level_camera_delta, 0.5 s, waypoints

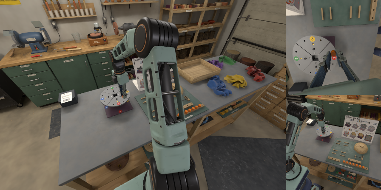R -133 538 581, 1 100 1, 63 0 -78, 21. Base. Camera 716, 0 68 73, 100 0 0

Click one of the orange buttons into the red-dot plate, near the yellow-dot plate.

R492499499500500501489 B500500500
